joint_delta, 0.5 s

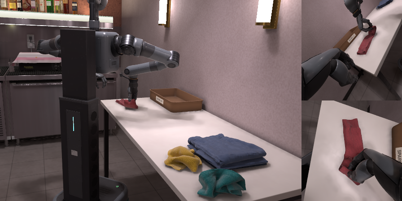R joints 48 64 -86 137 52 -75 73, 309 -120 867, -59 -16 -79, 77 20 -61, 0, tips 17 39 122, 24 55 124, 6 55 124, -13 50 121. L joints 15 81 -38 117 115 -39 -62, 453 229 904, 6 -19 -98, -28 94 -20, 28, tips 17 -25 124, 26 -69 125, 6 -69 124, -15 -69 121. Torso joints 726. Base. Camera -1388 -1015 1367, 89 38 -25, 40 -91 4

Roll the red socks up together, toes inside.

R566400544340772406386500t501511496i499493497m500495498r500500500 L500500500500500500500501t500500500i500500500m500500500r500500500
